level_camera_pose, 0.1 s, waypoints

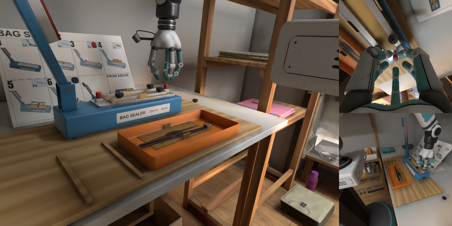R -13 121 737, 0 100 -1, 72 1 69, 36, tips 0 -26 146, 25 -8 147, 15 20 146, -15 21 146, -25 -8 146. Base. Camera 264, 2 33 94, 100 -6 0
R497530434500600499572501569036t500500500i500500500m500500500r500500500l500500500 B500500500

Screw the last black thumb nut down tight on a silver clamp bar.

R503532439500600500562500579036i501499500m501500500
